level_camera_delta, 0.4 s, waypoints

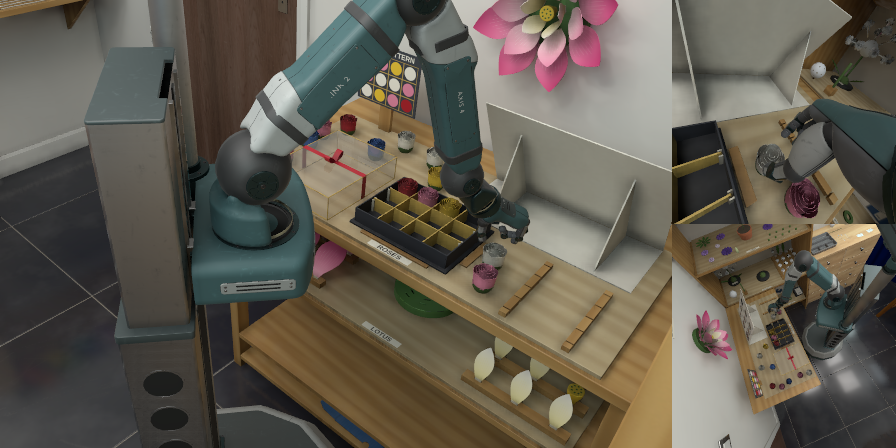R 369 768 1015, 3 94 33, 100 -1 -7, 32, tips 15 14 124, 15 79 125, 6 43 74. Base. Camera 859, 3 59 80, 100 -5 0

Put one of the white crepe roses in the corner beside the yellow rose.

R500502499500500500501t500500500i500500500m500500500 B500500500
